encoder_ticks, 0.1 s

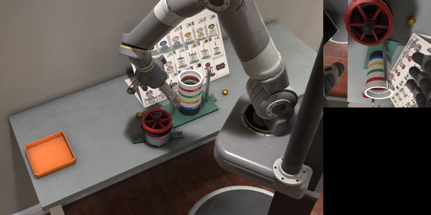R joints -37 21 -33 127 -26 55 22, 433 -38 201, -14 -34 -93, 92 -39 0, 126, tips 0 -76 176, 30 74 178, 0 73 178, -30 74 178. Torso joints 771. Base. Camera -72 879 1235, 33 -60 -73, -88 -47 -2
1624,2282,1675,3488,1756,2670,2298,126,0,-76,176,30,74,178,0,73,178,-30,74,178,771,0,0,2048

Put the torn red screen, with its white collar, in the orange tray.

1700,2187,1617,3552,1823,2595,2111,126,0,-76,176,30,73,178,0,73,178,-30,74,178,771,0,0,2048
